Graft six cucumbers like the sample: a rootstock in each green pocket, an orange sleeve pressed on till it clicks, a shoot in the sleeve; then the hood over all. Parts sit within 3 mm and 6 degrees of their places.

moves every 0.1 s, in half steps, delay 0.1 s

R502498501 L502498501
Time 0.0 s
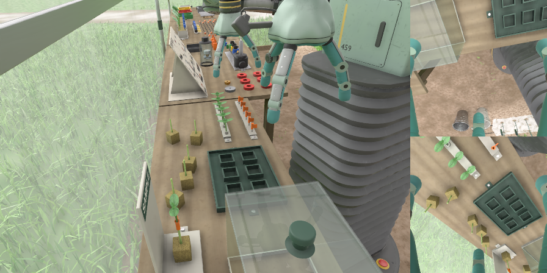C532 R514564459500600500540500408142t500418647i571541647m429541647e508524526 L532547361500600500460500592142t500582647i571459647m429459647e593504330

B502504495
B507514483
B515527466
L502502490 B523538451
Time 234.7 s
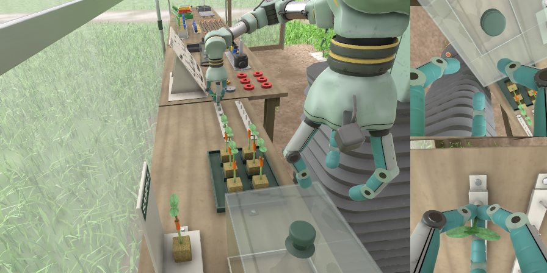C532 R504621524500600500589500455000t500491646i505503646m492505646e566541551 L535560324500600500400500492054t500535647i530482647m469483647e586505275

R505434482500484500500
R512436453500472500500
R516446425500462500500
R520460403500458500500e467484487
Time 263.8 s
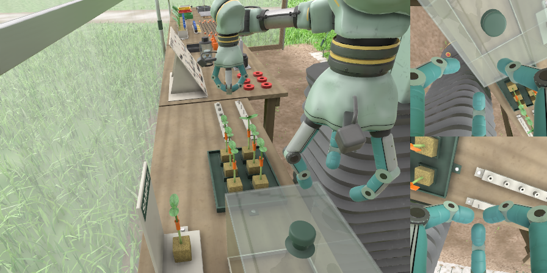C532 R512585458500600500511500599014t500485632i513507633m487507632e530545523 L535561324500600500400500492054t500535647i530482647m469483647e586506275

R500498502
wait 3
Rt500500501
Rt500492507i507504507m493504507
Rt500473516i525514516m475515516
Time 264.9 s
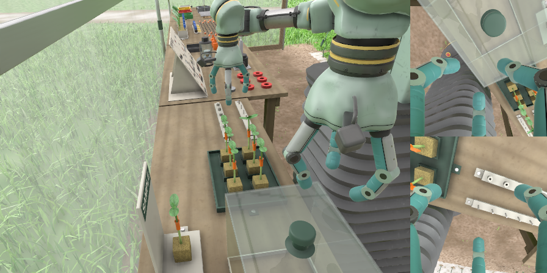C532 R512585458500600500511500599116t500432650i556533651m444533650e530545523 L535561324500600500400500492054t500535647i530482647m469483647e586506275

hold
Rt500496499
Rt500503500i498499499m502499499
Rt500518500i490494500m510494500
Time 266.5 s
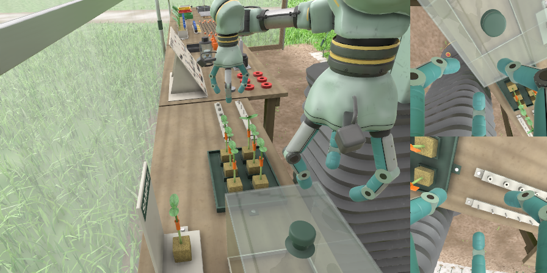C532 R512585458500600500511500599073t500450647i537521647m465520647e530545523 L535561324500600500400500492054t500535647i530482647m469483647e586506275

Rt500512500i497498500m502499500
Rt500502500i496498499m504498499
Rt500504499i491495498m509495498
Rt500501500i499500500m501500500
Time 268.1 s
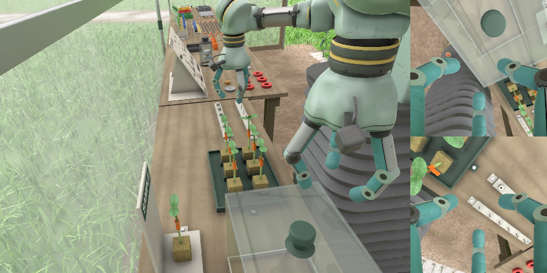C532 R515584447500600500470500595058t500463646i532518647m468518646e525541515 L535561324500600500400500492054t500535647i530482647m469483647e586506275

R517490461500456500500
R517490463498456500500e481494464
R517490463498456500500
R517490463498456500500
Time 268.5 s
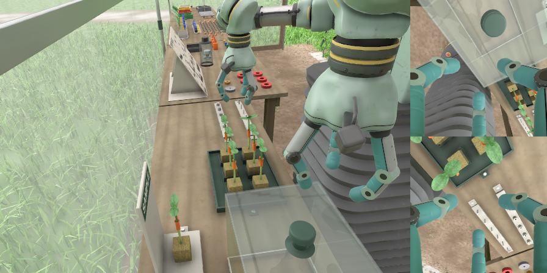C532 R518582440500600500444500583058t500463646i532518647m468518646e521539509 L535561324500600500400500492054t500535647i530482647m469483647e586506275

R515490461500456500500
R515490461500456500500
R515492461500456500500
R517496463500456500500
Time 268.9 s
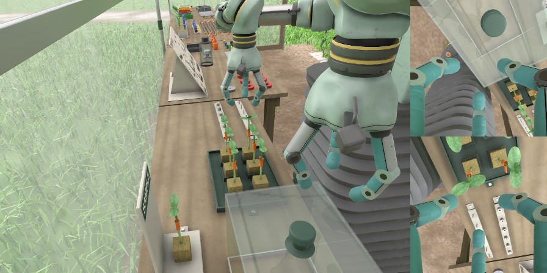C532 R520581433500600500426500567058t500463646i532518647m468518646e517536502 L535561324500600500400500492054t500535647i530482647m469483647e586506275

R517506467500454500500
R514514471498458500500e491510469
R509526483498468500500
R505532492498482500500
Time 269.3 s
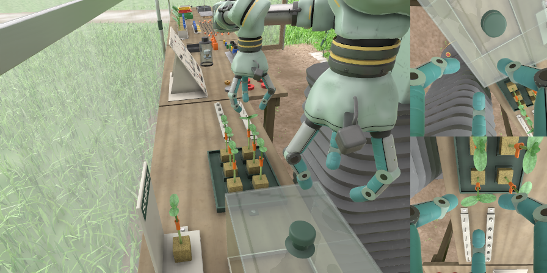C532 R523582427500600501410500543058t500463646i532518647m468518646e515535495 L535561324500600500400500492054t500535647i530482647m469483647e586506275

R502524502500492500500
hold
hold
hold
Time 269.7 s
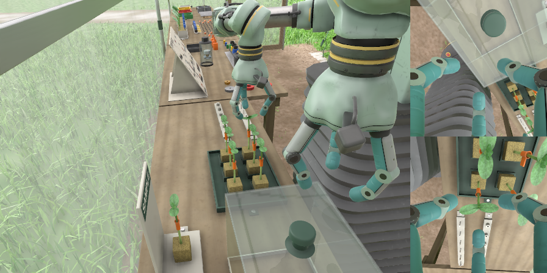C532 R523586426500600500406500535058t500463646i532518647m468518646e515538494 L535561324500600500400500492054t500535647i530482647m469483647e586506275

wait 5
R501508506500498502500
R501520510500496502500
R501528508
R502528504
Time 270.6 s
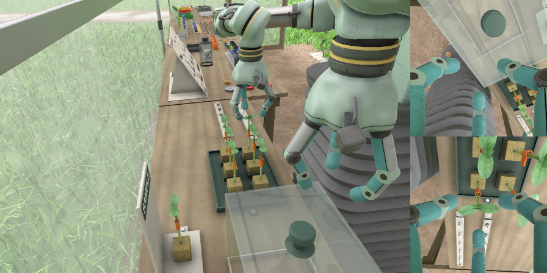C532 R523588426499600500406499534058t500463646i532518647m468518646e515539495 L535561324500600500400500492054t500535647i530482647m469483647e586506275

R502534500
R504538500
R504536500
R504530500
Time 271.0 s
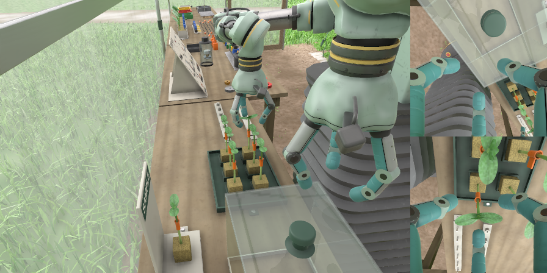C532 R523595426500600500406499534058t500463646i532518647m468518646e516543495 L535561324500600500400500492054t500535647i530482647m469483647e586506275

R502516502
R502506502
hold
hold
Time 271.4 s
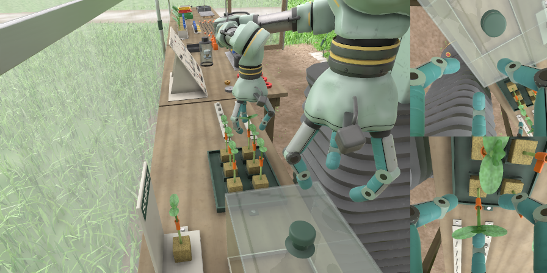C532 R523599426499600500406499534058t500463646i532518647m468518646e516546496 L535561324500600500400500492054t500535647i530482647m469483647e586506275

Rt500504500i495498500m504498500
hold
Ri495497500m504498500
Rt500504500i496497500m504498500
Ri496497500m504498500
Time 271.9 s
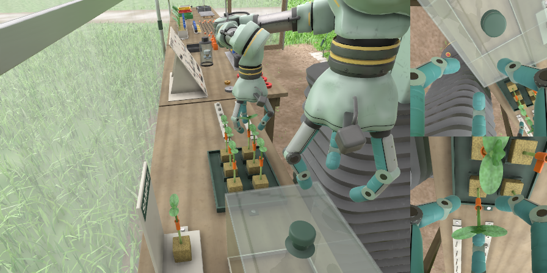C532 R523599426499600500406499534049t500466646i527516647m472516646e516546496 L535561324500600500400500492054t500535647i530482647m469483647e586506275

Rt500504500i496497500m504498500
Rt500504501i495498500m504498500
Ri495498500m504498500
Rt500504500i495498500m504498500
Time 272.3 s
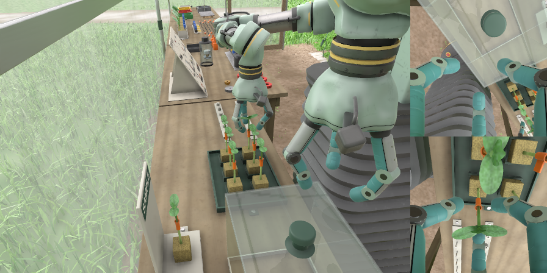C532 R523599426499600500406499534039t500471647i522513647m476514646e516546496 L535561324500600500400500492054t500535647i530482647m469483647e586506275

Rt500505500i496497500m504498500
Rt500506500i496497500m504497500
Rt500505500i496497500m504497500
Rt500505500i495497500m504497500
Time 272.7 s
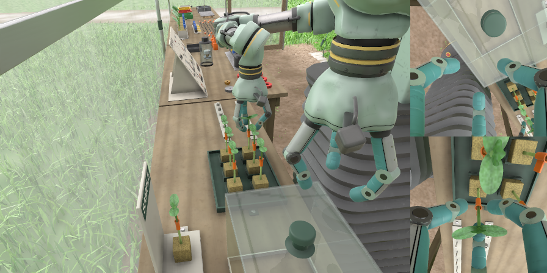C532 R523599426499600500406499534028t500477647i517510647m481511646e516546496 L535561324500600500400500492054t500535647i530482647m469483647e586506275

Rt500505500i495497500m504498500
Rt500505500i495497500m504498500
Rt500505500i495497500m504498500
Rt500505500i495497500m504498500
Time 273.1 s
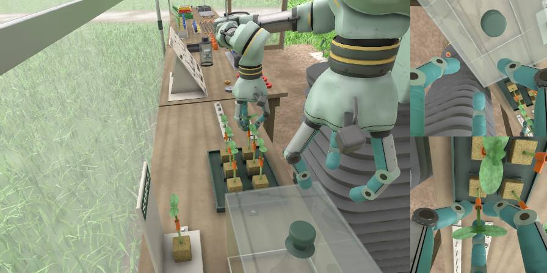C532 R523599426499600500406499534016t500483647i512507647m485509646e516546496 L535561324500600500400500492054t500535647i530482647m469483647e586506275

Rt500505500i495497500m504498500
Rt500505500i495497500m504497500
Rt500505500i495497499m504497500
Rt500505500m504497500
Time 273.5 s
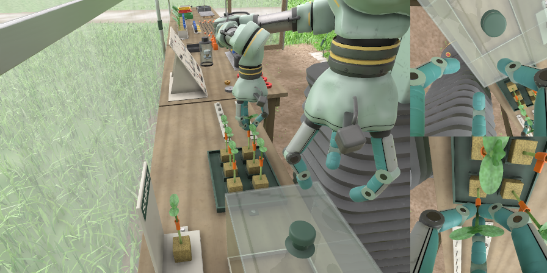C532 R523599426499600500406499534007t500488647i507504647m489507647e516546496 L535561324500600500400500492054t500535647i530482647m469483647e586506275

Rt500505500m505498500
Rt500501499m501499499
Rt500504498i494497497m505497497
hold
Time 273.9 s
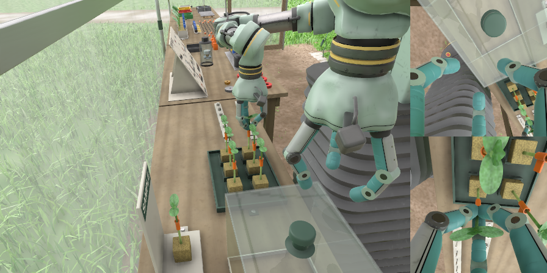C532 R523599426499600500406499534001t500491647i506503647m491505647e516546496 L535561324500600500400500492054t500535647i530482647m469483647e586506275

Rt500504498i495497497
hold
hold
R502490500
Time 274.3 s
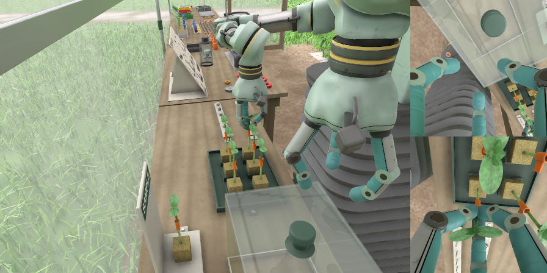C532 R523599426499600500406499534000t500491647i504503647m492505647e516546496 L535561324500600500400500492054t500535647i530482647m469483647e586506275

R502482498500502500500
R502484498498516500500
R502490500498530500500
R502496502500540500500e502520498
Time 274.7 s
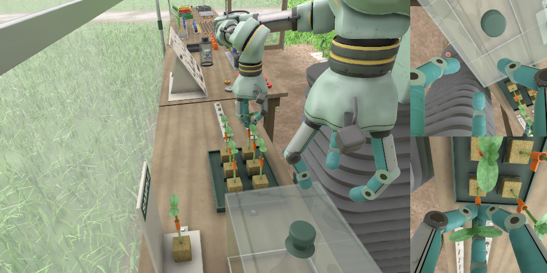C532 R523597426500600500407500536000t500491647i504503647m492505647e516545495 L535561324500600500400500492054t500535647i530482647m469483647e586506275

R502498502500542500500
R504498502500542500500
R504498502500542500500
R502498502500542500500
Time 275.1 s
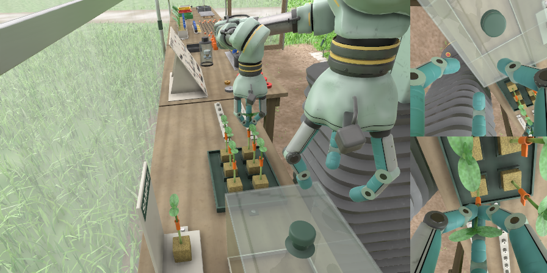C532 R523597426500600500421500562000t500491647i504503647m492505647e516548495 L535561324500600500400500492054t500535647i530482647m469483647e586506275

R502498502500542500500
R502498502500542500500
R504498502500542500500
R502498502500542500500
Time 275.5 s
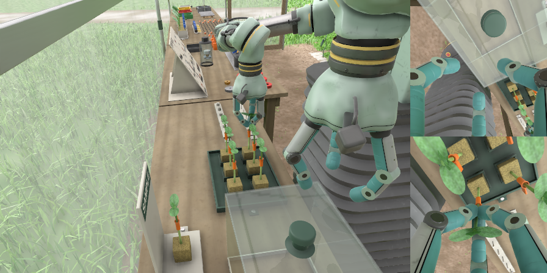C532 R523597426500600500441500581000t500491647i504503647m492505647e516550494 L535561324500600500400500492054t500535647i530482647m469483647e586506275

R502498502500542500500
R502498502500542500500e500504500
R502498502500542500500
R502498502500542502500
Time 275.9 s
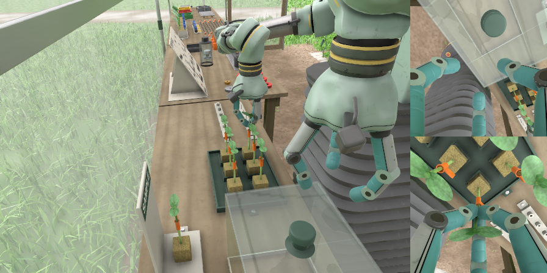C532 R523597426500600500462500592000t500491647i504503647m492505647e517552494 L535561324500600500400500492054t500535647i530482647m469483647e586506275

R502498502500542500500e502506502
R502498502500542500500e500498502
R502498502500542500500
R502498502500542500500e500498502
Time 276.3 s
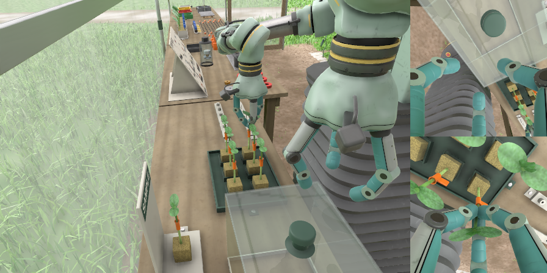C532 R523597426500600500488500599000t500491647i504503647m492505647e517552494 L535560324500600500400500492054t500535647i530482647m469483647e586505275

R502496502500542500500
R502496502500542500500i497497498m504496497e500498502
R502498502500542500500
R504498502500542502500e500502500
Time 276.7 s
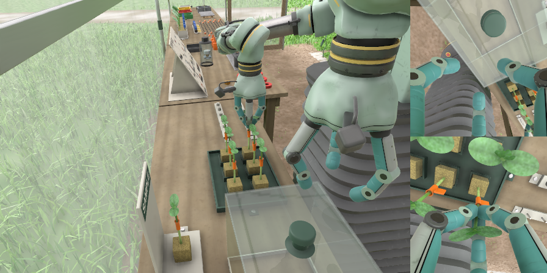C532 R523597426500600500515500599000t500491647i504503647m492505647e517552494 L535561324500600500400500492054t500535647i530482647m469483647e586505275

R502498502500542502500e500500502
R504498502500542500500
R502498502500542500500e500500504
R502498500500542500500e498494502
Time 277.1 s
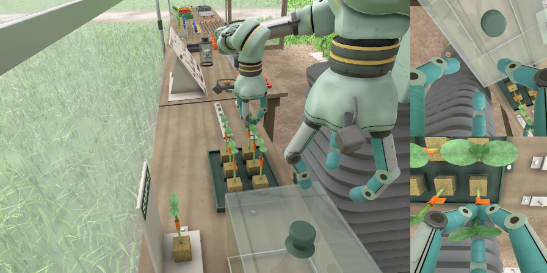C532 R523597426500600500541500591000t500491647i505502647m492504646e517552494 L535561324500600500400500492054t500535647i530482647m469483647e586506275

R502500502500540500500
R502508502500528500500
R502516502
R502516502
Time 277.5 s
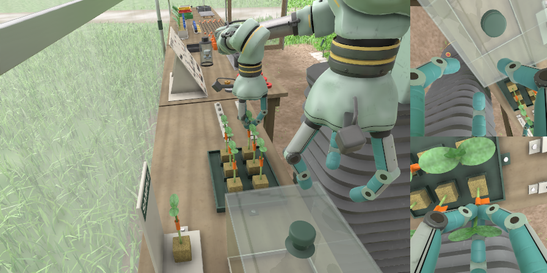C532 R523598426500600500563500578000t500491647i505502647m492504646e517552494 L535561324500600500400500492054t500535647i530482647m469483647e586506275

hold
hold
hold
Rt500502499i498499499m502499499
